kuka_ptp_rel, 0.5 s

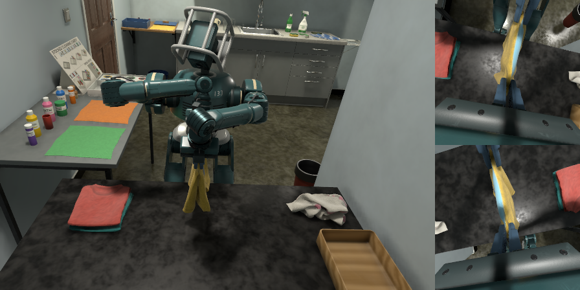R joints 110 17 -80 119 -87 99 101, 354 -5 997, 38 0 -93, 1 -100 1, 7. L joints 106 -5 -92 37 -62 115 -132, 498 -5 999, -37 0 -93, 0 100 0, 7. Torso joints 278. Base. Camera 1253 -2 1540, -85 6 -52, 2 100 8

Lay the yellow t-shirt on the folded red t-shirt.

R: PTP_REL {A1 -0.93, A2 5.28, A3 1.83, A4 4.76, A5 0.44, A6 -0.95, A7 -6.05}
R: GRIP(5.6)
L: PTP_REL {A1 -0.08, A2 2.19, A3 1.13, A4 4.50, A5 1.91, A6 -2.60, A7 8.63}
L: GRIP(5.7)
